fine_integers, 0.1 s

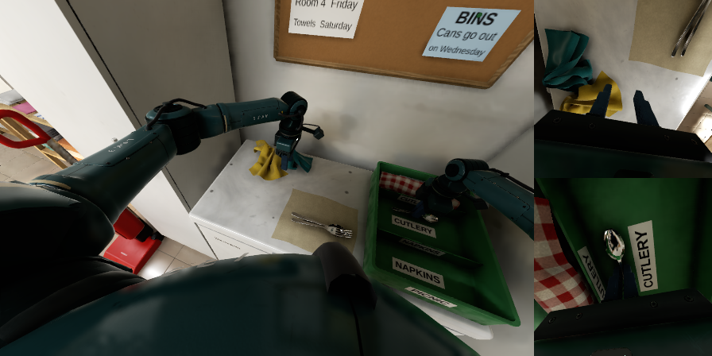R 569 -361 28, 0 -1 -100, -99 11 0, 5. L 574 102 124, -1 -1 -100, -99 12 0, 40. Base. Camera 104 24 581, 62 20 -75, 31 -95 0
56886,-36071,2824,20958,-23358,144,478,57394,10223,12367,20771,-23448,37,3964,0,0,0

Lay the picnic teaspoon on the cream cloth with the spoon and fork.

56855,-35976,4324,20954,-23367,130,0,57385,10220,12375,20771,-23450,38,3964,4,-10,0
